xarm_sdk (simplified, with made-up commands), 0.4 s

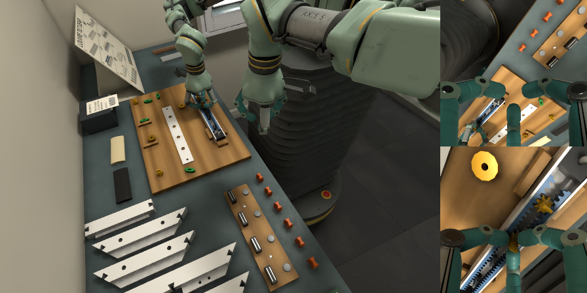R 393 -114 802, -1 1 -100, -100 -7 1, 13, tips 0 -15 133, 13 7 133, -13 7 133. L 342 206 970, 0 0 -100, 39 92 0, 24, tips 0 20 132, 17 -10 133, -17 -10 132. Base. Camera 558 547 1368, -20 -61 -77, -91 40 -8
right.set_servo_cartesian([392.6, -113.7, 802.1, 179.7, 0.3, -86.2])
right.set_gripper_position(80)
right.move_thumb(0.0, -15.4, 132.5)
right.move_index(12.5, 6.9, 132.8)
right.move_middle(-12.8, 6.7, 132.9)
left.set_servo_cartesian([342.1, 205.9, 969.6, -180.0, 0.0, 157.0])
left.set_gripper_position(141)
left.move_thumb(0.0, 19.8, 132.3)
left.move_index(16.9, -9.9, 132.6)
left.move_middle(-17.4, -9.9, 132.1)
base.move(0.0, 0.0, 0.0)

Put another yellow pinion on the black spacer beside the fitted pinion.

right.set_servo_cartesian([392.6, -113.8, 801.6, 179.6, 0.3, -86.2])
right.set_gripper_position(128)
right.move_thumb(0.0, -19.4, 132.4)
right.move_index(16.5, 9.2, 133.0)
right.move_middle(-16.9, 9.0, 133.1)
left.set_servo_cartesian([342.2, 206.0, 969.5, -180.1, -0.1, 157.0])
left.set_gripper_position(143)
left.move_thumb(0.0, 19.9, 131.5)
left.move_index(17.2, -9.9, 132.9)
left.move_middle(-17.6, -9.9, 132.2)
base.move(0.0, -0.1, 0.0)
